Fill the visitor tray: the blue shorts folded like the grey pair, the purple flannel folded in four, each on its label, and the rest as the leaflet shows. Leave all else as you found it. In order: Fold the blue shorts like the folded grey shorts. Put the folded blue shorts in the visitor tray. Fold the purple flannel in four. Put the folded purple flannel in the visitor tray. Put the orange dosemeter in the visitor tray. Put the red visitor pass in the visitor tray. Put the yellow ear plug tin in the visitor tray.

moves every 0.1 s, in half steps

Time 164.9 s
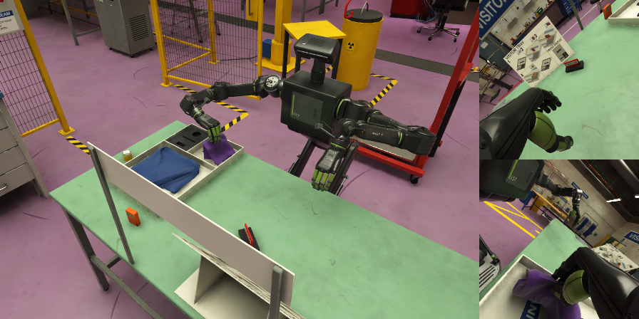C539 R469738590528593477571463440006t514529624i521549625m502549627r487549622l472548609e470719677 L575722494500600500564500577063t515492625i521414626m504414626r488414621l473412609e666690512

R477518519
R484512514
R493506509
hold
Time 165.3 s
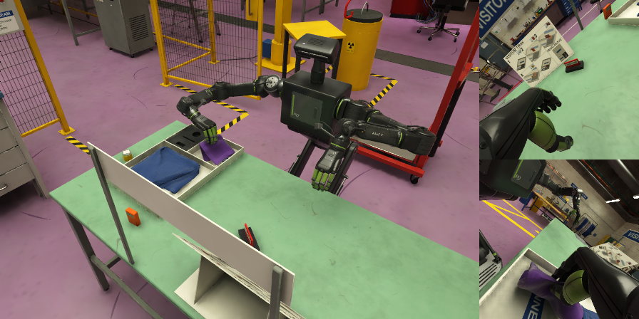C539 R465742594529593476571462441006t514529624i521549625m502549627r487549623l472548609e470719678 L575722494500600500564500577063t515492625i521414626m504414626r488414621l473412609e666690512

hold
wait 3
R502496498
hold
R502498498
